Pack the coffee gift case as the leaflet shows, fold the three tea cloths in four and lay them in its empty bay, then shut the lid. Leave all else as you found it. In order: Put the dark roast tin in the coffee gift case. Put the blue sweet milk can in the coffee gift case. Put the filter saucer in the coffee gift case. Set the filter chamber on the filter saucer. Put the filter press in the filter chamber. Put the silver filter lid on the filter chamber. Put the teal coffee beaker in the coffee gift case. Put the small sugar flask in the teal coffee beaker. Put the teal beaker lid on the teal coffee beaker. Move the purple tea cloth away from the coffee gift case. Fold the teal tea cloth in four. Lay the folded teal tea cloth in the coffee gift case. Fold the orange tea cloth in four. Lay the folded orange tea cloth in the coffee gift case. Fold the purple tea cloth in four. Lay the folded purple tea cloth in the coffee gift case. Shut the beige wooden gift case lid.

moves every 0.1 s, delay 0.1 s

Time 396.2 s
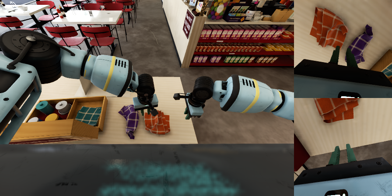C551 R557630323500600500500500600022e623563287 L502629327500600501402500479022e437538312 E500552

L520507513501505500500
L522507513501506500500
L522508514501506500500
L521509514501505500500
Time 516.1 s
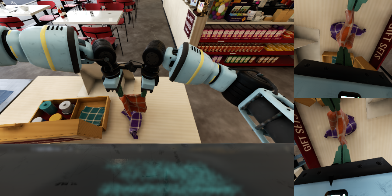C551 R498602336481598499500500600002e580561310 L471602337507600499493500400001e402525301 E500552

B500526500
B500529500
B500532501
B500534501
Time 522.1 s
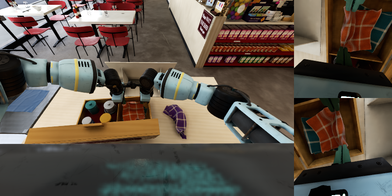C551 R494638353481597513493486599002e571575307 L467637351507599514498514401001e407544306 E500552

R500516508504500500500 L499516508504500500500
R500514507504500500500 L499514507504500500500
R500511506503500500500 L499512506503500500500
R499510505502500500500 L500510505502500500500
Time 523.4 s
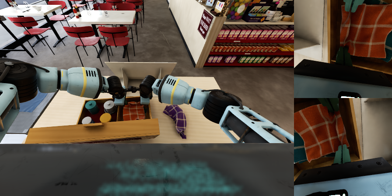C551 R494646357481596519493479598002e568579305 L467645355507598520497520402001e410550307 E500552

R501491495497500500500 L501491495498500500500
R500488494497500500500 L501488493497500500500
R500486492497500500500 L500486492496500500500e497488500
R501484490496500500500 L500484491496500500500
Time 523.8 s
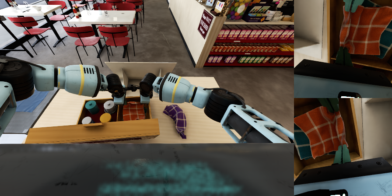C551 R494641354481597515493483598002e570577306 L467641352507598516497516401001e408546306 E500552

R502482489495500500500 L501483489496500500500
R501480489495500500500 L501481489495501500500
R500482488495500500500 L501482488495501500500
R501483487494500500500 L501483487495500500500
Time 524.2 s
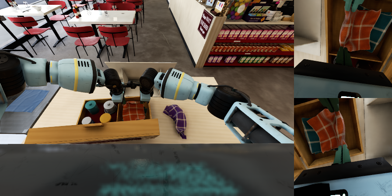C551 R494633349481598509494490599002e572574307 L467633347507599509496510401001e406541305 E500552

R501483487494500500500 L501483487495500500500
R501483487495499500500e504491502 L501483487495500500500
R501484486495499500500e505491502 L501484486495500500500
R501484485495500500500 L501484485495500500500
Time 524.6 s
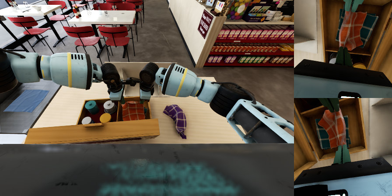C551 R495626344481598501493498600002e574571308 L468625342507600502496502400001e404537304 E500552

R501484485495500500500 L501485485494500500500
R501483486495500500500 L501484485495500500500
R502485485494500500500 L501485485495500501500
R502486483494500500500 L502486484494500501500
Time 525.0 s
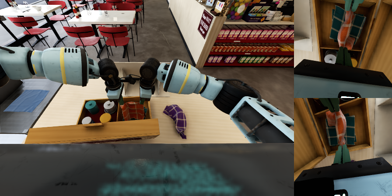C551 R495619337481598493494505600002e576569308 L468618335507600495496495400001e402534303 E500552

R501487483494500500500 L502486483494500500500
R501487483494499500500 L501487483494500500500
R501488482494500500500 L501489483494500500500
R501491483494500500500 L501491483494500500500
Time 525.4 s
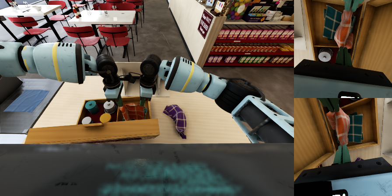C551 R496613330481597485493514599002e578568308 L469612328507599486496486401001e401532302 E500552

R502493485494500500500 L502492485494500500500
R501493488495500500500 L501494487495500500500
R501495490496500500500 L501495490496500500500
R501497492 L501496492497500500500
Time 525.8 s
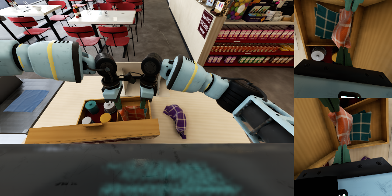C551 R497609323481595478494522597002e578569308 L469609321507597478496479402001e400531301 E500552

R501498494498500500500 L501498494498500500500
R500498497 L500499497
hold
hold
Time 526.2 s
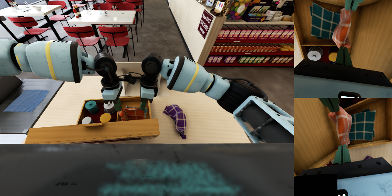C551 R497609321481595475494524597002e579569308 L470608319507597476496476403001e400531301 E500552

hold
hold
hold
hold
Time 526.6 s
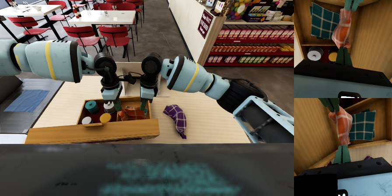C551 R497608321481595475494524597002e579569308 L470608319507597476496476403001e400531301 E500552

hold
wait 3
R500502500 L500502500
R500504500 L500504500
R500507499 L500507500
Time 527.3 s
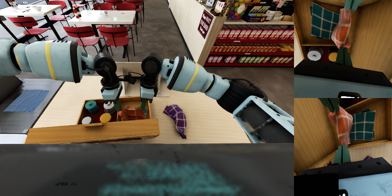C551 R497609321481595475494524597002e579569308 L470609319507597476496476403001e400531302 E500552

R500509499 L500509499e502501501
R500511499 L500511499
R500513500501499500500 L501512499
R501515500 L500515499
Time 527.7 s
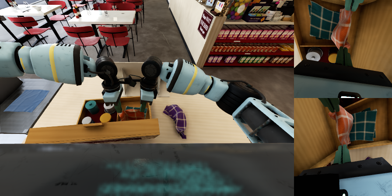C551 R497613321481595475494524597002e579572307 L470613319507597476496476403001e401533302 E500552

R500516500501500500500 L500516500501500500500
R500515501 L500515502
R500513504502500500500 L500513504502500500500
R499511508503500500500 L499510509504500500500
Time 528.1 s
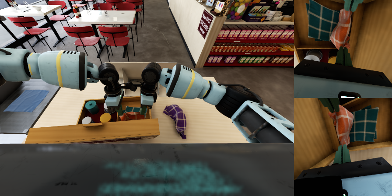C551 R497621322481596477493522597002e579574306 L470620320507597478496478403001e402536303 E500552

R498508512505500500500 L499508512505500500500
R498506515505500500500 L498507515505500500500
R499505516505500500500 L498506516505500500500
R499505517505500500500 L499504516505500500500
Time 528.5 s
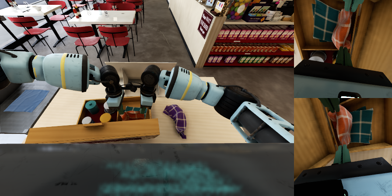C551 R496623327481597483493516598002e577574306 L469623325507599484496484401001e402537304 E500552

R499504517505500500500e497495503 L499503516505500500500
R499503516505500500500 L499503517505500500500
R498503516505500500500 L499504516505500499500
R498505516506500500500 L499505516505500499500
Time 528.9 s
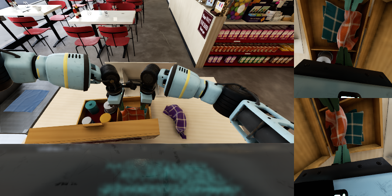C551 R496625334481598490493508599002e576573307 L469625332507599491496492400001e403538304 E500552

R499506515505500500500 L498506516505499500500
R500508515505501500500 L499507515505500500500
R499508515505501500500 L499508515505500500500
R499509514505500500500 L499509514504500500500
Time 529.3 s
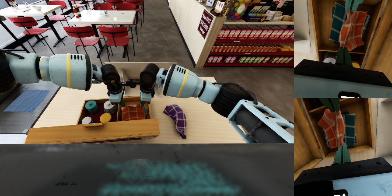C551 R495628341481598498494501600002e574573307 L468628339507600499496499400001e404540305 E500552

R498508514505500500500 L499508514504500500500e505501502
R498509514504500500500 L499508514505500500500
R499509514504500500500 L499509514505500500500
R500511513505500500500 L498511513504500500500
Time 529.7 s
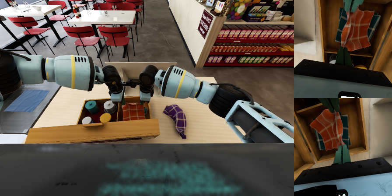C551 R495632347481598504493494600002e572574307 L468632345507600505496506400001e406541306 E500552

R499511513505500500500 L499511513505500500500
R499512512504500500500 L499511512505500500500
R499512512504500500500 L499512512504500500500
R499512512505500500500 L499512511504500500500
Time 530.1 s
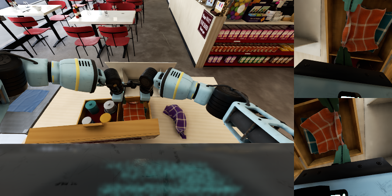C551 R494637353481598511493488599002e570576306 L467637351507599512496512401001e408545306 E500552

R499512511505500500500 L499512511504500500500
R499512509504500500500 L499512509504500500500
R499512507503500500500 L500512507503500500500
R500510505502500500500 L500510505503500500500
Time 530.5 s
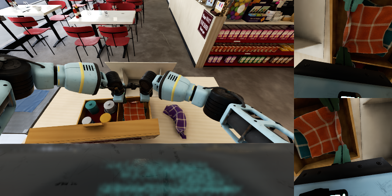C551 R494642357481597517493482598002e567578306 L467642355507598517496518402001e410548307 E500552

R501509504502501500500 L500508504
R500507503 L500506502501500500500
R499504502501500500500 L500504502501500500500
R500502501 L499502502
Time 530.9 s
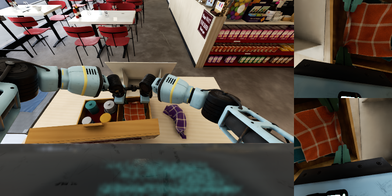C551 R494646359481596519494479598002e566579305 L467645357507598520496520402001e411550307 E500552

R500501500
L500500500
hold
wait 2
R500502500 L500502500
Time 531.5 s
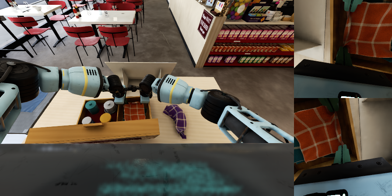C551 R494646359481596519493479598002e566579305 L467646357507598520496520402001e411550307 E500552

R500504500500500500513 L500504500500500500514
R500504500 L500504500
hold
hold
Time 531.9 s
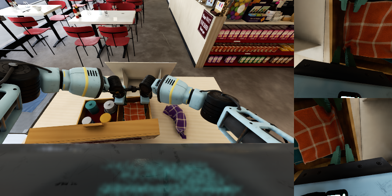C551 R494647359481596519493479598015e566580305 L467647357507598520496520402015e411551307 E500552

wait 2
R500497499 L500498500
R500494499499500500500 L500494499
R500491499 L500490499
R500489499499500500500 L499488499499500500500
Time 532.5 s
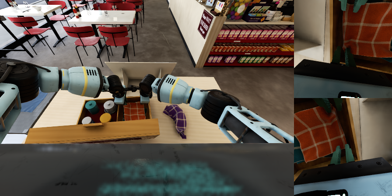C551 R494645358481597518493480598015e567579305 L467644357507598520496520402015e410550307 E500552

R501485498499500500500e505491504 L499486498
R501482498498500500500e506489505 L500483498498500500500
R502480496498500500500e506490504 L500480496e497485500
R502478494498500500500 L499478494498501501500
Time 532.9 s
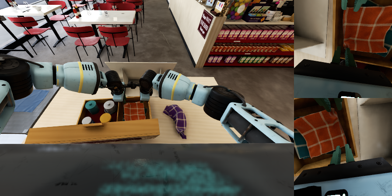C551 R494638357481597516493482598015e569575307 L467637355507598518496518402015e408545306 E500552

R502477492497501500500 L499477493497503501500
R502479490496501500500 L500479491496504501500
R502479489496501500500 L500479490496505500500
R502479488496501499500 L500479489496505500500
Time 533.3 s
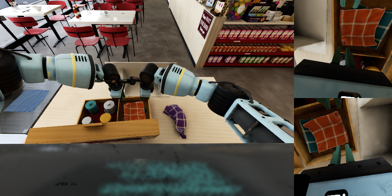C551 R495628353481598512495487599015e572571308 L466628352507599513490513401015e406539305 E500552

R502479487496501499500 L500479489496505501500
R502479487496501500500 L500479489496505501500
R503480487496501499500 L500480488496505501500
R503480486496501499500 L500481487497506501500
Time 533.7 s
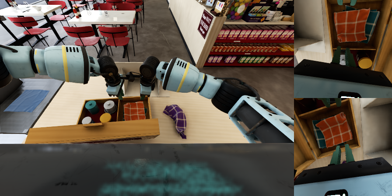C551 R496619348483598507497493600015e574568309 L466618347507600506483507402015e403534304 E500552

R503480486497502499500 L500481487497507500500
R504482485497502498500 L500482487497507500500
R504484486497501498500 L500483488497506500500
R503485488497501499500 L500486489497506501500
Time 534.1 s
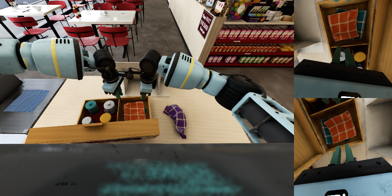C551 R498611341485599503499497600015e576565310 L466610341507600502473503404015e401530302 E500552

R502488490 L500488491498505501500
R502491492499500499500e503493501 L500490492498504500500
R502493494499500499500 L500493494498503500500
R501495496 L500495497499502500500
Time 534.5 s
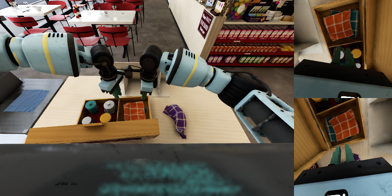C551 R499606338486599501500499600015e578563310 L466606338506600498466500406015e400528301 E500552

R500498498499501500500
L500499500
hold
hold
L500502500500499500507
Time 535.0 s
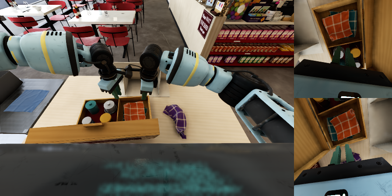C551 R499606337486599500501500600015e578562310 L466605337507600498465500406015e400528301 E500552

L501505501
R500500500 L502508502500498500500e504500503
L503510503500497500500
L503512504500496500500
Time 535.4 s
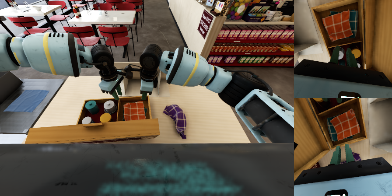C551 R499606337486599500501500600015e578562310 L467608338507600498468500405022e401528301 E500552

L504514504500496499500
L504517504500495499500
L504519505500494500500
L506521506500494500500
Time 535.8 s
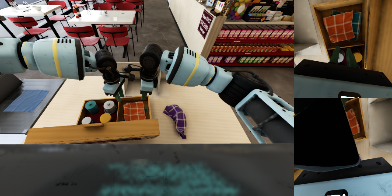C551 R499605337486599500501500600015e578562310 L468614339507600498475500403022e403532303 E500552

L506522506500493499500
L505522506500493499500
L505522506500493500500
L505522506500494500500
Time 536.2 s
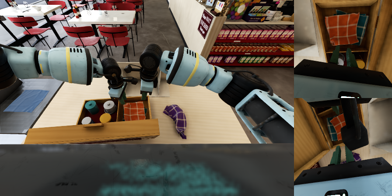C551 R499605337486599500501500600015e578562310 L471624342508600499485500401022e407538306 E500552

L505522505500495499500
L504523503
L503523501500499500500
L502523500
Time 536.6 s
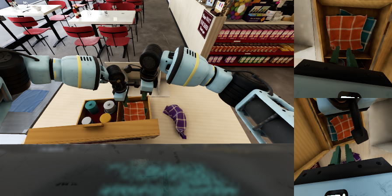C551 R499605337486599500501500600015e578562310 L473634344509600499491500400022e411545307 E500552

L501523500
L498522500e505510500
L495520500
L492516500
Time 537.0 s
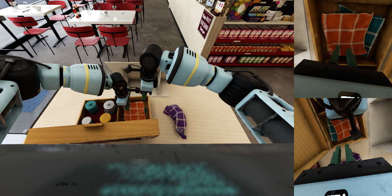C551 R499605337486599500501500600015e578562310 L473644344508600499491500400022e413550308 E500552

L491515500
L491510501
L491507500
L493504500
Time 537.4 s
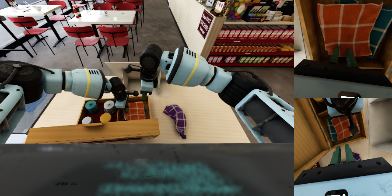C551 R499606337486599500501500600015e578562310 L469650344509600499491499400022e411553307 E500552

L495503500
hold
L499501500
hold
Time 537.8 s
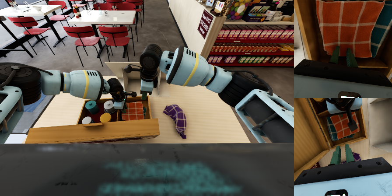C551 R499606337486599500501500600015e578562310 L467651344509600499491500400022e411553307 E500552

hold
L500496500
L500492500
L500488500
L500486499
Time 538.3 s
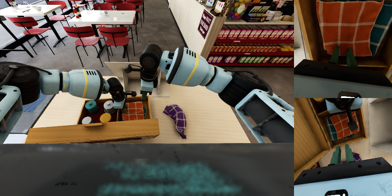C551 R499606337486599500501500600015e578562310 L467648344509600499491500400022e410551307 E500552

L500482499
L500478499
L500474499501501500500
L500472497501503500500
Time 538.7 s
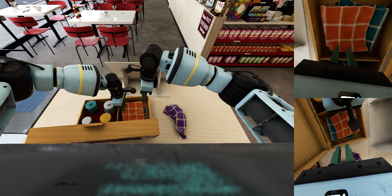C551 R499606337486599500501500600015e578562310 L467640344509600499491500400022e407546306 E500552

L500472496500507500500
L499472495500510501500
L499472494500511501500e496481497
L500472494500512501500
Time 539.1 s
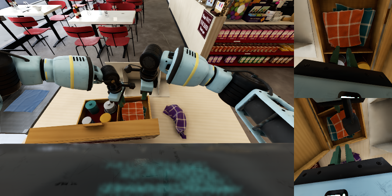C551 R499606337486599500501500600015e578562310 L467627342508600499479501402022e404538304 E500552

L500472494500512501500
L499473494500512501500
L499474495500511501500
L499477495500509501500
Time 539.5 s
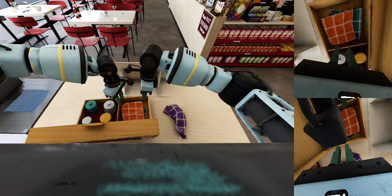C551 R499606337486599500501500600015e578562310 L466615340506600498462501407022e402532303 E500552

L500480495500508501500
L500484496500507501500
L500489498499505501500
L500492499499503500500
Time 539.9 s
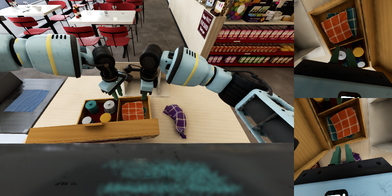C551 R499606337486599500501500600015e578562310 L466607338505600498452500413022e401528302 E500552

L500495499
hold
hold
hold
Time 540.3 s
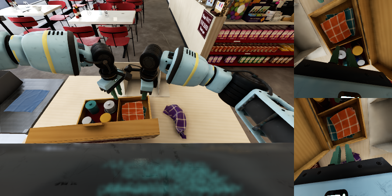C551 R499606337486599500501500600015e578562310 L466605337505600497450500413022e400528301 E500552

B500499500
B500496500
B500492500
B500487500
B500483500
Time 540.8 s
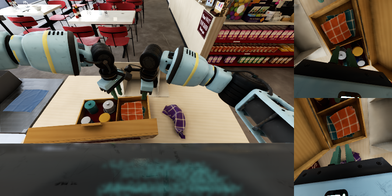C551 R499606337486599500501500600015e578562310 L466606337505600497450500413022e401528301 E500552

B500480500
B500477500
B500473500
B500470500
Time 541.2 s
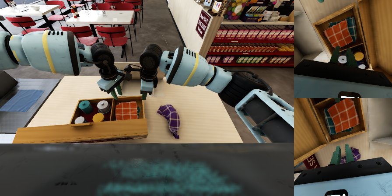C551 R499606337486599500501500600015e578562310 L466606337505600497450500413022e401528301 E500552

B500468500
B500466500
B500465500
B500464500
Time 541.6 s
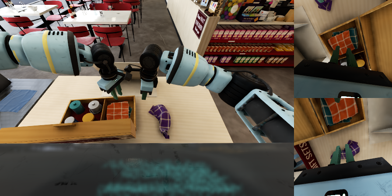C551 R499606337486599500501500600015e578562310 L466605337505600497450500413022e400528301 E500552

B500463500
B500462500
B500462500
B500463500
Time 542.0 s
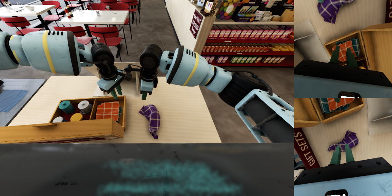C551 R499606337486599500501500600015e578562310 L466605337505600497450500413022e400528301 E500552

B500465500
B500467500
B500468500
B500471500
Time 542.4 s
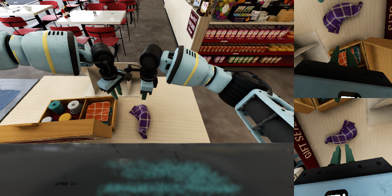C551 R499606337486599500501500600015e578562310 L466605337505600497450500413022e400528301 E500552

B500474500
B500477500
B500480500
B500484500
